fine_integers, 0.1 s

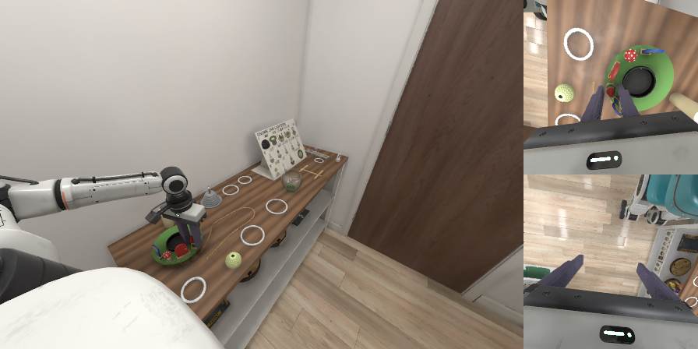R 295 -304 376, 0 0 -100, 0 100 0, 128. L 286 494 68, 0 0 -100, -38 92 0, 33. Base. Head 40 32. Camera 139 58 591, 65 55 -53, 64 -77 0
29547,-30426,37620,-20,-31415,-18,12800,28569,49421,6833,-6165,30802,8,3260,0,0,0,6985,5585

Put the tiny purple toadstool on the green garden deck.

29545,-30428,37621,-20,-31415,-20,12800,28571,49419,8315,-6159,30795,2,3260,16,0,-1,6968,5595
